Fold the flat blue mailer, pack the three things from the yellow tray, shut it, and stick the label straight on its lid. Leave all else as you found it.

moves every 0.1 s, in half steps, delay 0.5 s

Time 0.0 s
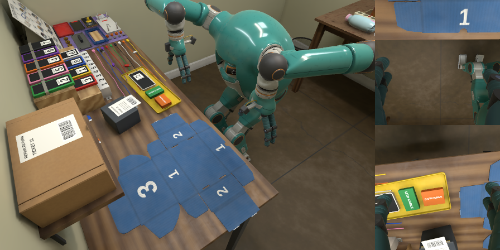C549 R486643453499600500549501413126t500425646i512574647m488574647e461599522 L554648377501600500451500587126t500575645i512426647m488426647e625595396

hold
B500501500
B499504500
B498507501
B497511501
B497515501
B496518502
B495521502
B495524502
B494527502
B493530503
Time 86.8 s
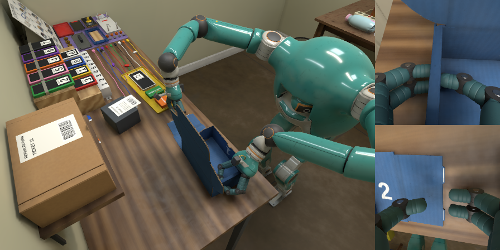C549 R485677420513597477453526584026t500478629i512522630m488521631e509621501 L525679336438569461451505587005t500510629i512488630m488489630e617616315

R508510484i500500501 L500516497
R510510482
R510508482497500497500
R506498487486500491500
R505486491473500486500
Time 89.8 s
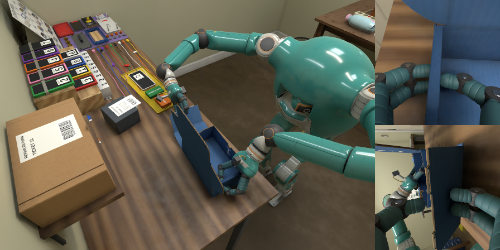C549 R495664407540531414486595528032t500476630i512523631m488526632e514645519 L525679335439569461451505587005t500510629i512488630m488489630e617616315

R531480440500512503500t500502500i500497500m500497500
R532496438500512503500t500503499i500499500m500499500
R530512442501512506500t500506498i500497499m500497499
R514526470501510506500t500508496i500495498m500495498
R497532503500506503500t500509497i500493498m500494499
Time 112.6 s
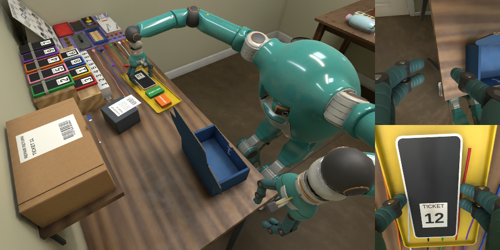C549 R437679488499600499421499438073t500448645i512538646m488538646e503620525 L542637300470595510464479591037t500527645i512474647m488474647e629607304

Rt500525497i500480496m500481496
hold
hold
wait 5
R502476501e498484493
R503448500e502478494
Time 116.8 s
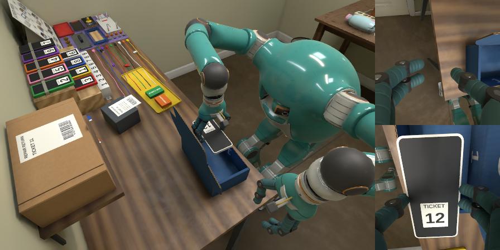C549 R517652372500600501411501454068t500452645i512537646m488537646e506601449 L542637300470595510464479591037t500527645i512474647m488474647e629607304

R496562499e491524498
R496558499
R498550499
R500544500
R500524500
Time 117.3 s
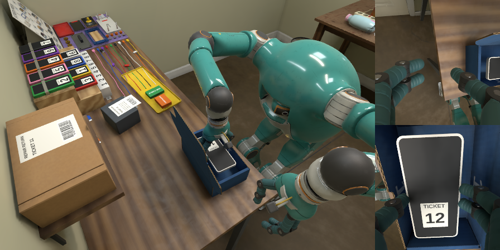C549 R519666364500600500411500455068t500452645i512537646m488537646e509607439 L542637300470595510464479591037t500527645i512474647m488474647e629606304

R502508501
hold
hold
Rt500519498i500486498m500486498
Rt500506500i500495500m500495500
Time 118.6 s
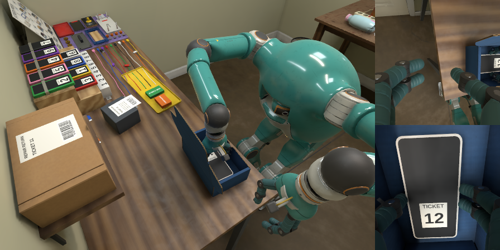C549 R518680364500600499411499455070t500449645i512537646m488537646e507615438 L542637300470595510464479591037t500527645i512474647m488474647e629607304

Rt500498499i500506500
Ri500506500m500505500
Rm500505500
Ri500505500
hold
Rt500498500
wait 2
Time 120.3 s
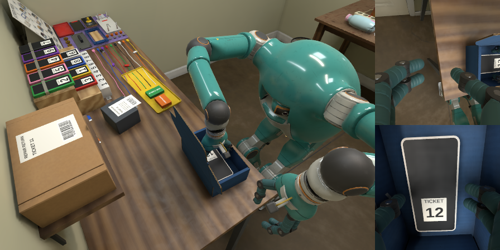C549 R519674364500600500411500455083t500445645i512546646m488545646e507612438 L542637300470595510464479591037t500527645i512474647m488474647e629607304

R455484603503498503500t500501500i500498500m500498500
R455488603504498501500t500505500i500494500m500494500
R456486601504498501500t500501500i500500501m500500501e477492595
R456486601504496501500i500501500e484492595
R454488601504496501500m500503500e488498594
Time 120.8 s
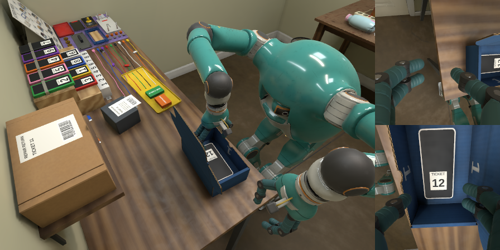C549 R517655372500600501411500453071t500455645i512543646m488543646e506602447 L542637300470595510464479591037t500527645i512474647m488474647e629607304

R452494597506496502500e493504587
R447502591506496505500e497508580
R440510583506494505500e497516570
R434518581509494505500e499516561
R431526575509492505500e501518552
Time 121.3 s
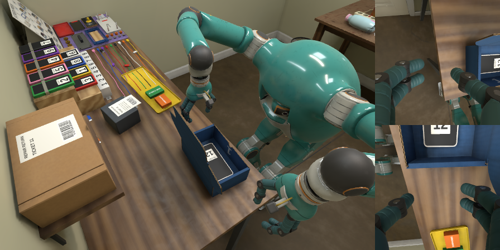C549 R504651400498600503413499451066t500458645i512541647m488541647e499600473 L542637300470595510464479591037t500527645i512474647m488474647e629607304

R429528574509492505500e504516552
R428528576511492506500
R429526574509492508500
R433528569509494505500
R459516544505496504500
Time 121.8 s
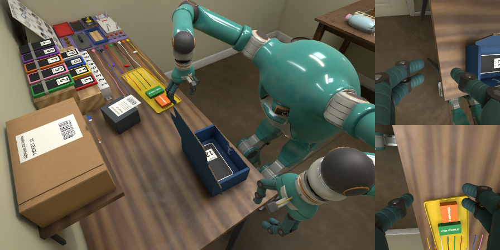C549 R489652425494599508415499447068t500457645i512542646m488542646e498602495 L542637300470595510464479591037t500527645i512474647m488474647e629607304

R486506514503498503500
hold
hold
hold
hold
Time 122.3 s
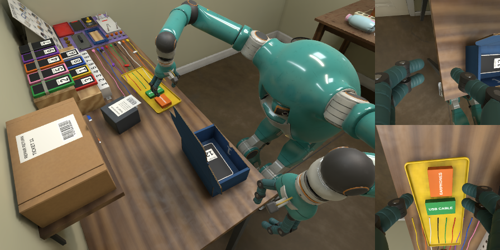C549 R470660445489598516419500441068t500457645i512542646m488542646e499608508 L542637300470595510464479591037t500527645i512474647m488474647e629607304

R498530499i500501500
R496558499
R497566500
R498558499
R500552500e497510500
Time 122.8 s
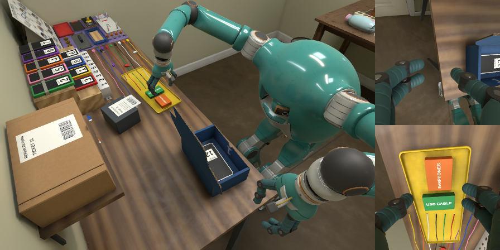C549 R468661447488598517420500441068t500457645i512542646m488542646e499608508 L542637300470595510464479591037t500527645i512474647m488474647e629607304

R500544500
R500524500
hold
Rt500505500i500495500m500495500
hold
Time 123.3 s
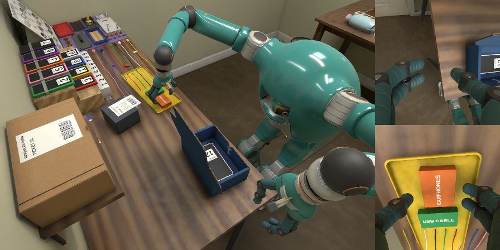C549 R467675447488598517420500441068t500457645i512542646m488542646e497613508 L542637300470595510464479591037t500527645i512474647m488474647e629607304

Rt500505500m500495500
Rt500505500i500495501m500495500
Rt500505500i500495501m500495500
Rt500505500i500499501m500495500
Rt500505500m500495500
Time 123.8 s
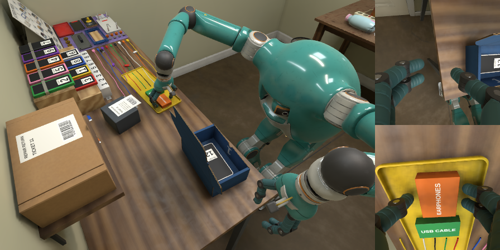C549 R467679447487598516419499441065t500459645i512541646m488541646e497614509 L542637300470595510464479591037t500527645i512474647m488474647e629607304

Rt500504500m500495500
Rt500501500m500499500
Rt500503500i500495500m500497500
Rt500507499i500493500m500494499
Rt500508499i500492500m500493499
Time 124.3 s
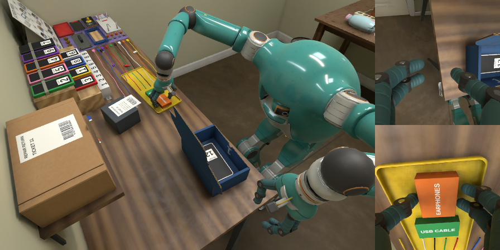C549 R467679446487598516419499441054t500466645i512541646m488534646e497614509 L542637300470595510464479591037t500527645i512474647m488474647e629607304

Rt500509498i500491499m500492498
Rm500490498
Rt500508498i500494500m500489498
Rt500508498i500496500m500488498
hold
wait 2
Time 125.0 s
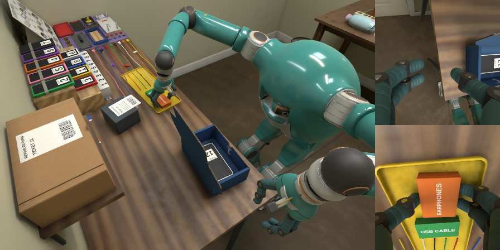C549 R467679446487598516420499441048t500469645i512536646m488534647e497614509 L542637300470595510464479591037t500527645i512474647m488474647e629607304

hold
R502476501
R503448500
R510436490500494500500
R521444481500484500500
R534456468500474500500
R544464459501466498500
R549466455501462498500
R549466455500462500500e502476476
R549468455500462500500
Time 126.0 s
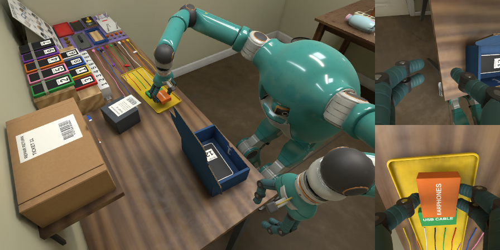C549 R468670446487598516420500439047t500469645i512535646m488533646e498611508 L542637300470595510464479591037t500527645i512474647m488474647e629607304

R551468454500464500500
R548468454498464499500
R549470452498464499500
R546476450500470500500
R544480443500474500500
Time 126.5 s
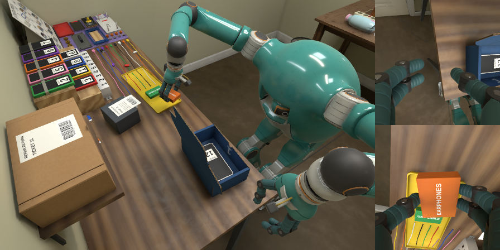C549 R480660435483598512443500418047t500469645i512534646m488533646e498606503 L542637300470595510464479591037t500527645i512474647m488474647e629607304

R544486430500478500500e503480436
R546494419500484500500
R545500413498490499500
R542504410498492499500
R540506409500492500500
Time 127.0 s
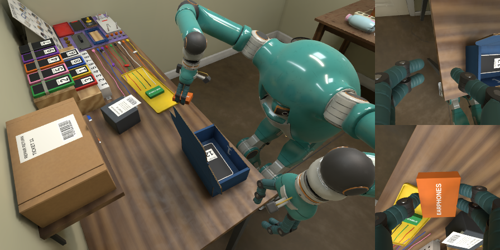C549 R493652422480598506472500404047t500469645i512534646m488533646e498602493 L542637300470595510464479591037t500527645i512474647m488474647e629607304

R542506410500494500500e523498408
R542506410499494502500e531496412
R540506409497494500500e535500413
R540506409498494499500e539506414
R538510415500494500500e543508419
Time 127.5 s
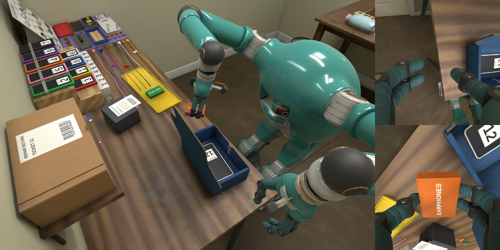C549 R505650400480598503486500401047t500469645i512534646m488533646e499599472 L542637300470595510464479591037t500527645i512474647m488474647e629607304

R529526433499494502500
R514542457
R501558480
R495564493
R496566499
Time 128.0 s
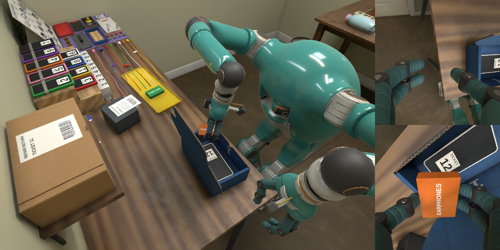C549 R516652376480598502492500400047t500469645i512534646m488533646e508599447 L542637300470595510464479591037t500527645i512474647m488474647e629607304

R497562497
R498554499e494520498
R499544502
R500526500t500509498i500498500
hold
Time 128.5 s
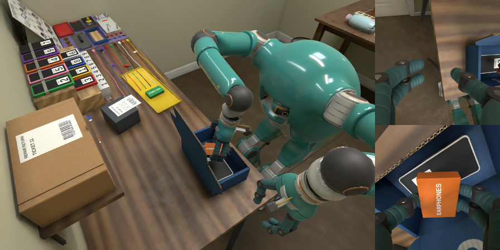C549 R520664365479598501495500400047t500469645i512534646m488533646e511606437 L542637300470595510464479591037t500527645i512474647m488474647e629607304

hold
hold
Rt500504499i500499500m500495499
Rt500501500i500500501m500499500
Rt500499500i500502500m500502500
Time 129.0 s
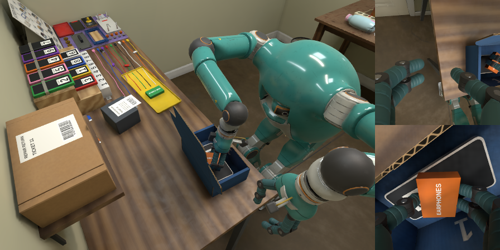C549 R519677365479598501495500400047t500469645i512534646m488533646e509612436 L542637300470595510464479591037t500527645i512474647m488474647e629607304

Rt500497500i500503500m500503500
Rt500496500i500505500m500504500
Ri500505500
Ri500506501
Ri500507501
Ri500507501
Ri500508501
Ri500508501
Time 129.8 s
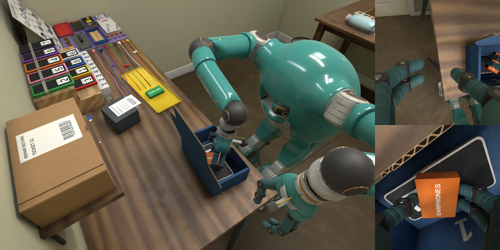C549 R519677365479598500495499400052t500466645i512534645m488535647e509612436 L542637300470595510464479591037t500527645i512474647m488474647e629607304

Ri500508501
R500488500
R502464501i500507502
R503436503t500498500i500500501
R506422505i500494500
R503422515500498500500t500495500i500495500m500502500
R489436535500496500500e492462535
R476456561501492498500t500497500m500502500e475470559
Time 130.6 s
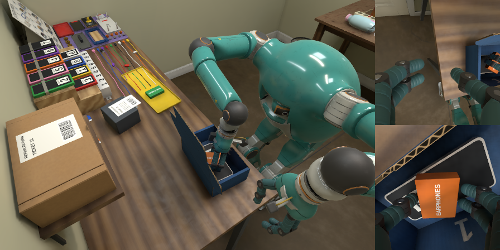C549 R519676365479598501495499400058t500464645i512542646m488537647e509612436 L542637300470595510464479591037t500527645i512474647m488474647e629607304

R463474583501490498500e460482584
R457486594500488500500e456492598
R457486597500488500500e462496601
R457484597502488501500e469498601
R456486596503488500500e476502602
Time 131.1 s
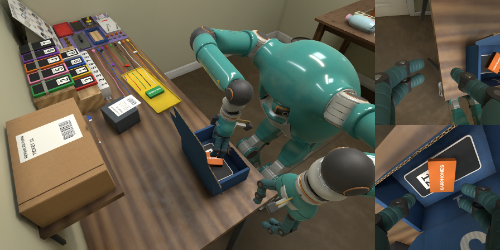C549 R519658369479598500496499400062t500460645i512540646m488538647e510603441 L542637300470595510464479591037t500527645i512474647m488474647e629607304

R454488594501488498500e484504605
R454490594500488500500
R451494592502486501500
R446502588503484500500
R442508581501480498500
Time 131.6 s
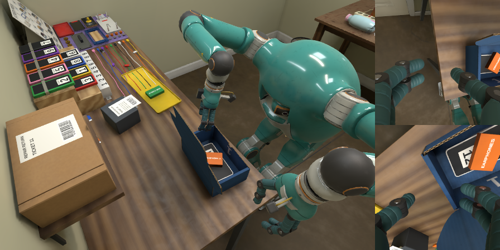C549 R508652393479598498507499400063t500459645i512540647m488539646e500600467 L542637300470595510464479591037t500527645i512474647m488474647e629607304

R437512578500478500500e512522590
R435516576502478501500e519518585
R435518576502478501500
R435518576500478500500
R434518575499476502500
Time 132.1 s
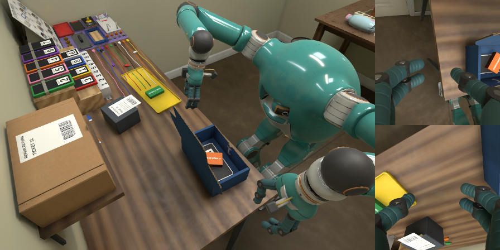C549 R495650418480598496520500402063t500459645i512540647m488539646e497603495 L542637300470595510464479591037t500527645i512474647m488474647e629607304

R434518575500476503500
R432518577502476501500
R435518576500476500500
R435518576500476500500
R448514561502482501500
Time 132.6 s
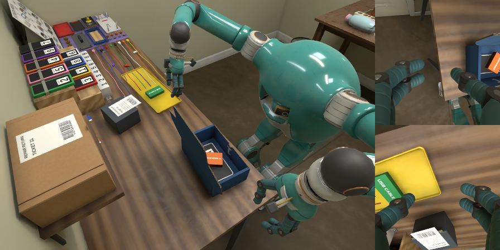C549 R478655439482598491540500408063t500459645i512540647m488539646e502610517 L542637300470595510464479591037t500527645i512474647m488474647e629607304

R474506528
hold
R501500498
hold
R500516500e503496503
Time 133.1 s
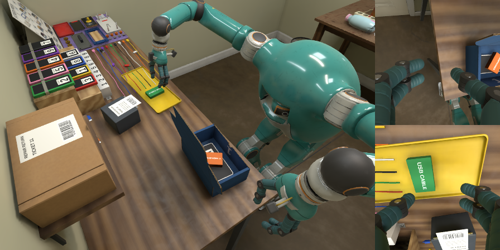C549 R462659458484598488558499418063t500459645i512540647m488539646e509614531 L542637300470595510464479591037t500527645i512474647m488474647e629607304

R503546500
R503562500
R502562501
R500554500
R500548500
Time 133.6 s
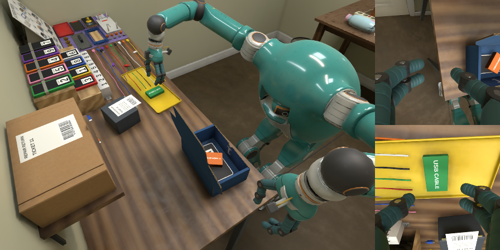C549 R457661464484598487562500422063t500459645i512540647m488539646e509615532 L542637300470595510464479591037t500527645i512474647m488474647e629607304

R501536498
hold
hold
R499504502
Rt500505500i500495500m500495500
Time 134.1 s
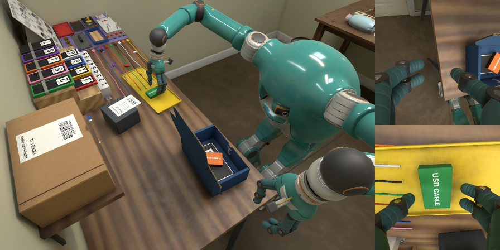C549 R457675464484598488562500422063t500459645i512540647m488539646e509617533 L542637300470595510464479591037t500527645i512474647m488474647e629607304

hold
Rt500505500m500495500
Rt500505500m500495500
Rt500505500i500495500m500495500
Rt500505500i500495501m500495500
Rt500505500m500495500
